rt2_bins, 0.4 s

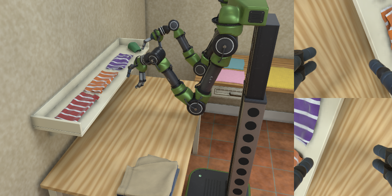R 583 -243 464, 45 0 -89, -78 -49 -39, 90, tips 0 -54 145, 12 53 147, -12 52 147. L 565 190 442, 42 0 -91, 77 -53 36, 80, tips 0 49 146, 12 -48 147, -12 -48 147. Base. Camera 78 1555 1182, 25 -82 -51, -96 -27 -2

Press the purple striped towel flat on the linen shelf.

0 105 143 127 126 131 133 73 128 128 128 128 128 128 128 128 128 128 128 128 128 128 128 93 128 128 128 128 128 128 128 128 128 128 128 128
